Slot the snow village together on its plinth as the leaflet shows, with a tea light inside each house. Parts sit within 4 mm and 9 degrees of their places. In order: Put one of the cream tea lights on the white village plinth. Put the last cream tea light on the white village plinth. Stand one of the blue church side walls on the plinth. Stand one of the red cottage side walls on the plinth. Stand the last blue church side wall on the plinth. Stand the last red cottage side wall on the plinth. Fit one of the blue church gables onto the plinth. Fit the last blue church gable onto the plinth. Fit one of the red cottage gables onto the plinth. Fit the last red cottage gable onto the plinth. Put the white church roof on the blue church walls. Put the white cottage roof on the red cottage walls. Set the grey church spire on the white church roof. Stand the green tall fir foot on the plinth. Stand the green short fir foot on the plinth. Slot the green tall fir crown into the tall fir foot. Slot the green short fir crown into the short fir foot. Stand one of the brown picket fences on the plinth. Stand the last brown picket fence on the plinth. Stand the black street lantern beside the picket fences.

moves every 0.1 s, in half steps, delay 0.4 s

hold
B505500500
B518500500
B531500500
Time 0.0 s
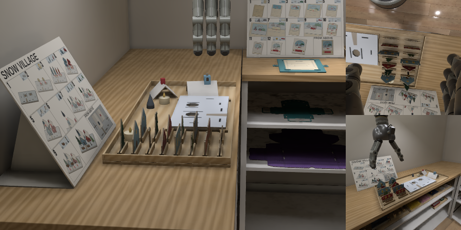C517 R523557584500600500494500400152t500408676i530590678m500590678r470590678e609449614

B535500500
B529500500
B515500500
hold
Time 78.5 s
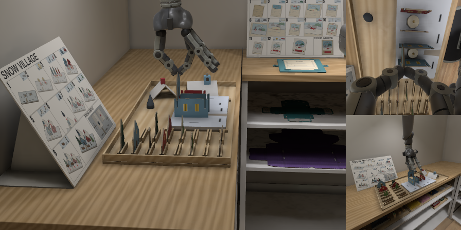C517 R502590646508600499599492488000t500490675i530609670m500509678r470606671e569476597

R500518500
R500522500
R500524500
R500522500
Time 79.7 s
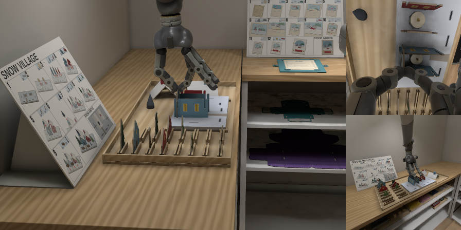C517 R502601646507600499599492488000t500490675i530609670m500510678r470606672e566482597

R500500500t500498500m500502500
Rt500497500m500503500
Rt500494500i500504497m500505500r500505497
Rt500493500i500508494m500505500r500508495
Rt500495500i500510492m500503500r500513490
Ri500508494r500511491
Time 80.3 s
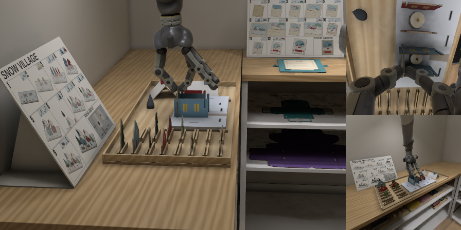C517 R502601646508600499599492488002t500487675i530609670m500512678r470606672e566481597

Rr500509493
Ri500505496r500509492
Ri500505496r500509492
Ri500505496r500505496
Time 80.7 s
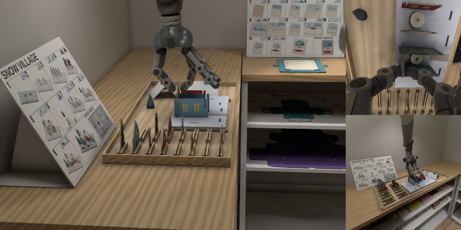C517 R502601646508600499599492488012t500481676i530615666m500517678r470614666e566481597

Ri500505496r500505496
Ri500505496r500505496
hold
hold
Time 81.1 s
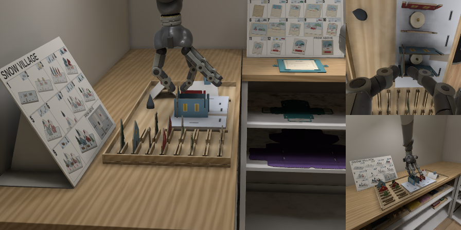C517 R502601646508600499599492488012t500481676i530620661m500517678r470620661e566481597

R500488500
R499476497i500502498
R496464488499500502500
R489458473501500503500
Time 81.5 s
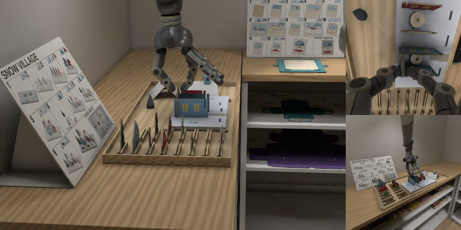C517 R502601646508600499599492488012t500481676i530623659m500517678r470624657e566481597

R481458450501500503500i500503497
R474464429501500503500
R467476414501500503500
R464486408501500503500
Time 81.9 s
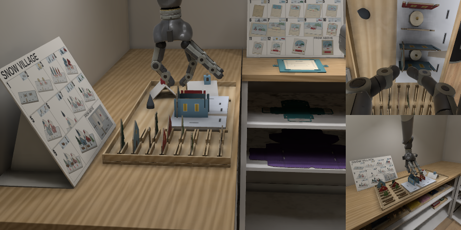C517 R501594643506600499599494488012t500481676i530623659m500517678r470625657e569478596

R463494405499500504500
R463500405499500504500
R463502405499500504500
R463506405501500506500
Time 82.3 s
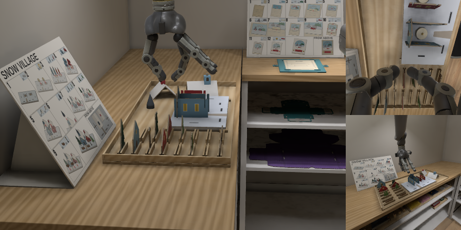C517 R494588625504600500599496488012t500481676i530623659m500517678r470625657e573477589

R465510406501498506500
R465512406499498504500
R465516413499500504500
R468520423499500504500
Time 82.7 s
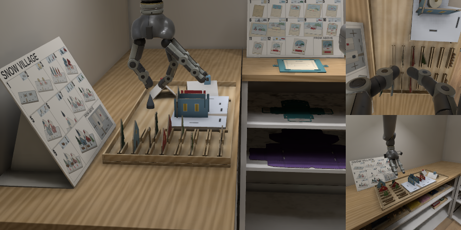C517 R485588605501600500599499487012t500481676i530623659m500517678r470625657e574482582

R477524438499500504500
R483528454
R490526476
R496522492
